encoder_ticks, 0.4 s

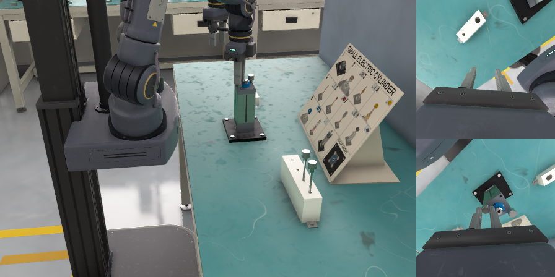R joints -55 31 -25 109 -5 53 66, 367 -21 191, 0 0 -100, 51 86 0, 18. L joints 20 1 19 119 -24 62 -35, 340 273 224, 0 0 -100, -71 -71 0, 43. Torso joints 528. Base. Camera 136 -1270 680, 9 87 -48, 99 -11 -1
1419,2402,1759,3287,1987,2653,2804,18,2278,2064,2261,3397,1780,2749,1651,43,528,0,0,2048

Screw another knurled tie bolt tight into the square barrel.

1352,2422,1668,3287,2053,2654,3125,10,2278,2064,2261,3397,1780,2748,1651,43,529,0,0,2048
